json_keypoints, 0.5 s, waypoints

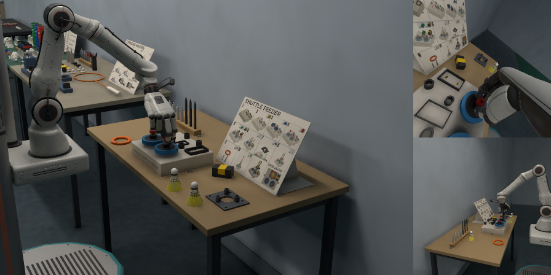R 496 -171 127, 1 0 -100, -5 -100 0, 19, tips 21 46 176, 34 86 178, 9 87 177, -14 59 81, -31 59 73. Base. Camera -409 -1990 875, 49 80 -35, 86 -52 0
{"arm": {"points": [494.8, -171.3, 247.2, 496.9, -151.3, 127.3, 495.1, -190.4, 127.1], "thumb": [21.2, 46.3, 176.1], "index": [34.2, 86.2, 177.6], "middle": [8.8, 87.4, 177.1], "ring": [-14.0, 58.6, 80.9], "little": [-30.8, 58.5, 73.1]}, "base": [0.0, 0.0, 0.000]}

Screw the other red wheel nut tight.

{"arm": {"points": [495.5, -172.5, 246.7, 507.0, -166.0, 126.8, 484.9, -176.8, 126.6], "thumb": [24.2, 74.4, 166.0], "index": [31.9, 74.5, 173.5], "middle": [8.2, 75.8, 172.0], "ring": [-14.6, 60.9, 79.6], "little": [-30.4, 58.8, 72.5]}, "base": [-0.1, 0.0, 0.000]}
